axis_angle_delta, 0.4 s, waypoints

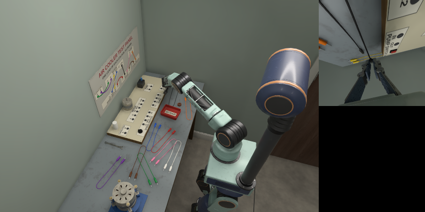R 480 -642 80, 0 -76 -65, 100 1 0, 11. Base. Camera 130 694 1245, 24 -65 -72, -95 -32 -2

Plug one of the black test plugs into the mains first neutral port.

position: -0.1 6.1 5.5; rotation: 0.53 -0.10 -0.84 25.4; gripper: 0.0
base: 0.0 0.0 0.0
